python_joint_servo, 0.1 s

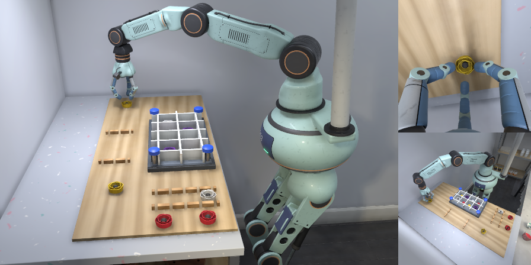R joints 30 65 41 3 70 13, 588 -353 60, -1 0 -100, 72 -69 -1, 39, tips 0 -27 146, 24 14 146, -24 14 146. Torso joints 300. Base. Camera 453 1255 685, -9 -89 -45, -99 11 0
arm.servo_j([0.530, 1.134, 0.708, 0.056, 1.217, 0.220])
arm.gripper.move(0.039)
arm.move_thumb(0.000, -0.027, 0.146)
arm.move_index(0.024, 0.014, 0.146)
arm.move_middle(-0.024, 0.014, 0.146)
torso.move(0.300)
base.move(0.000, 0.000, 0.000)

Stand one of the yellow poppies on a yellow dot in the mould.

arm.servo_j([0.529, 1.142, 0.713, 0.056, 1.196, 0.221])
arm.move_thumb(0.000, -0.028, 0.146)
